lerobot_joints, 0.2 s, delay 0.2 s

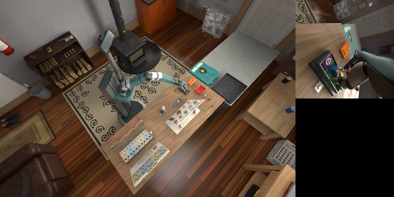R joints -22 56 71 6 -44, 761 269 60, 41 -29 -87, 56 83 -1, 11, tips 13 29 124, 15 66 126, 7 44 66. Torso joints 640. Base. Camera 608 -619 1551, -17 39 -90, 97 24 -7
{"j1.pos": -22.0, "j2.pos": 56.3, "j3.pos": 71.3, "j4.pos": 6.4, "j5.pos": -44.1, "grip.pos": 12, "thumb_x.pos": 13.5, "thumb_y.pos": 29.0, "thumb_z.pos": 123.7, "index_x.pos": 15.4, "index_y.pos": 65.8, "index_z.pos": 125.7, "middle_x.pos": 7.0, "middle_y.pos": 44.3, "middle_z.pos": 66.1, "t1.pos": 640.0, "forward.pos": 0.0, "left.pos": 0.0, "turn_left.pos": 0.0}

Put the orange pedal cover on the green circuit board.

{"j1.pos": -22.0, "j2.pos": 54.6, "j3.pos": 71.3, "j4.pos": 8.1, "j5.pos": -44.1, "grip.pos": 47, "thumb_x.pos": 15.1, "thumb_y.pos": 5.8, "thumb_z.pos": 124.3, "index_x.pos": 15.4, "index_y.pos": 88.6, "index_z.pos": 125.7, "middle_x.pos": 6.3, "middle_y.pos": 43.5, "middle_z.pos": 72.2, "t1.pos": 640.0, "forward.pos": 0.0, "left.pos": 0.0, "turn_left.pos": 0.0}
